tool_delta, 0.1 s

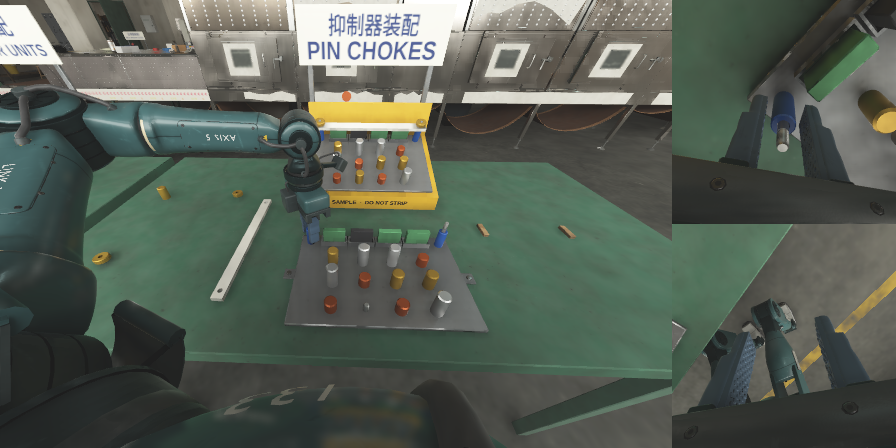R 425 164 74, 0 100 0, 77 0 -64, 50. L -55 327 363, 1 100 2, 47 1 -88, 28. Base. Head 23 40. Camera 1217, 0 64 77, 100 0 0

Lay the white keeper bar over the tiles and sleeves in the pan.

R500500500500500500500 L500500496500500500500 B500500500
